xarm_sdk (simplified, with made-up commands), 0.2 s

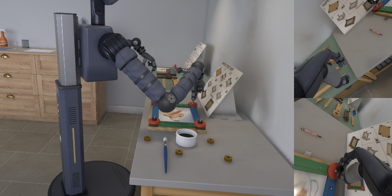R 573 -178 82, 0 0 -100, 71 71 1, 16, tips 15 28 125, 24 60 126, 6 59 125, -10 43 56, -22 42 51. L 510 301 152, 0 0 -100, -82 58 0, 34, tips 15 -22 124, 24 -71 125, 7 -71 125, -10 -40 66, -22 -39 60. Base. Camera -295 -1254 501, 44 85 -31, 89 -45 4
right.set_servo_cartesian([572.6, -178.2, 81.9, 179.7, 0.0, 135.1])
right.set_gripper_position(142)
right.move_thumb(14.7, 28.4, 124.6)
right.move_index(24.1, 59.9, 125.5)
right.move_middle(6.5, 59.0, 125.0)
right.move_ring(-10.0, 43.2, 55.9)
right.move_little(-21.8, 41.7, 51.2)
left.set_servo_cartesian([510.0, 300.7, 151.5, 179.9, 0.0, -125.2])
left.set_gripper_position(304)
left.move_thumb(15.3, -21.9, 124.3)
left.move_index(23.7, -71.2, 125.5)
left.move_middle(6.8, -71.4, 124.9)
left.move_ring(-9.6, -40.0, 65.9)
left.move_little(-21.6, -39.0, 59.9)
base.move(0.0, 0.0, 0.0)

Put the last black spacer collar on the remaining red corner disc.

right.set_servo_cartesian([572.2, -178.1, 74.5, 179.7, 0.1, 135.1])
right.set_gripper_position(8)
right.move_thumb(15.8, 38.1, 121.9)
right.move_index(22.6, 53.7, 123.6)
right.move_middle(6.4, 55.9, 123.9)
right.move_ring(-10.3, 42.7, 56.1)
right.move_little(-21.2, 40.8, 51.7)
left.set_servo_cartesian([510.1, 300.6, 151.4, 179.9, 0.0, -125.2])
left.set_gripper_position(305)
left.move_thumb(15.1, -21.9, 124.3)
left.move_index(23.8, -71.3, 124.7)
left.move_middle(6.8, -71.2, 124.9)
left.move_ring(-9.6, -40.0, 65.5)
left.move_little(-21.5, -39.0, 59.9)
